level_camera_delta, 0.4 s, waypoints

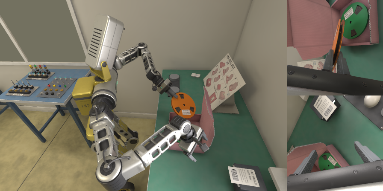R 200 652 375, 48 88 3, -61 36 -71, 100. L 150 664 750, 67 56 -48, -43 82 37, 11. Base. Camera 858, -5 64 76, 100 8 0

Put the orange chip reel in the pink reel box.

R500500500 L509537418495523500497
